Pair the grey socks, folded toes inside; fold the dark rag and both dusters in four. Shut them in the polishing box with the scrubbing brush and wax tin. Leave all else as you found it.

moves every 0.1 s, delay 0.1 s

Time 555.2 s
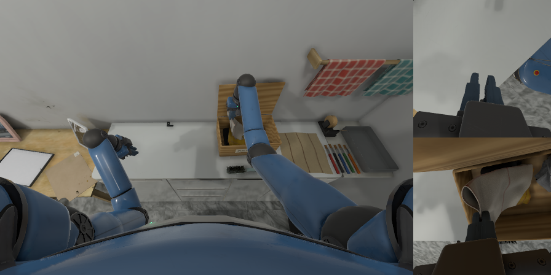C558 R535667385485599499599515505003e550624307 L414674337518595526555512418013e440649258 E500558

R488511499500500503500
R489512499500500503500
R491513499500500503500
R494514499500500502500
R496516499
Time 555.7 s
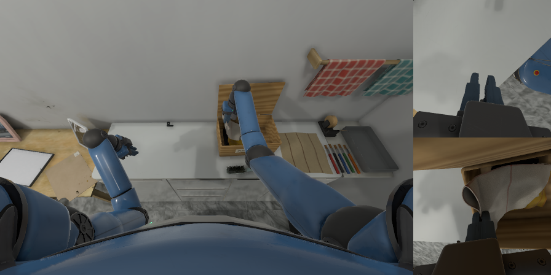C558 R528674384480598499598520505003e549625306 L414674337518595526555512418013e440649258 E500558

R498515500500500501500
R499512500
R500508500
hold
hold
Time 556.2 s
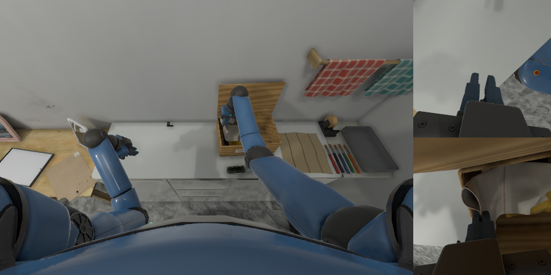C558 R527681384479598499598521505003e549626306 L414674337518595526555512418013e440649258 E500558

hold
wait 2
R500497500
R501493500500500499500
R502487500
R504484499500500499500
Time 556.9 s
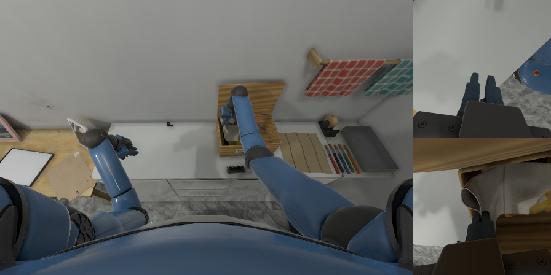C558 R527680384479598499598521505003e549626306 L414674337518595526555512418013e440649258 E500558

R506483500500500499500
R507484500500500498500
R508484500500500498500
R510485500500500498500
R512486501501500498500
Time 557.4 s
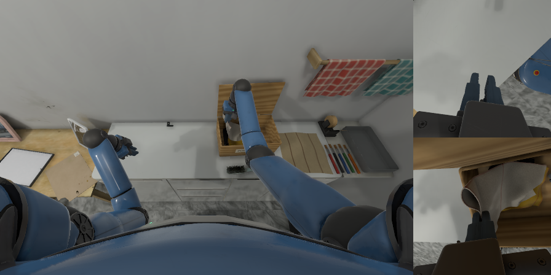C558 R531671384482598499598518505003e549625306 L414674337518595526555512418013e440649259 E500558

R512487501501500498500
R512487500501500498500
R513487500501500498500
R513488501502500498500
R513487501502500498500
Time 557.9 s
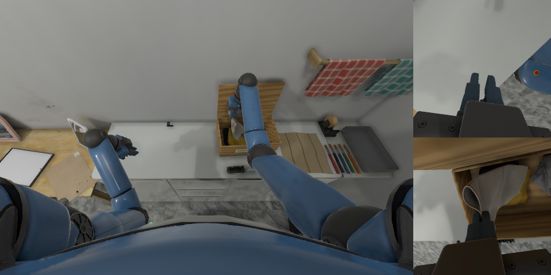C558 R537664385486599501599514506003e551625307 L414674337518595526555512418013e440649258 E500558

R514488500502500497500
R513489500503500497500
R510491500
R508494500501500499500
hold
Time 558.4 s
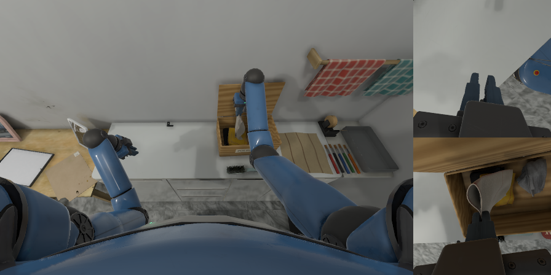C558 R544658385490599506599509506003e553626306 L414674337518595526555512418013e440649259 E500558

hold
R500500500
hold
hold
R498501500
R496504499
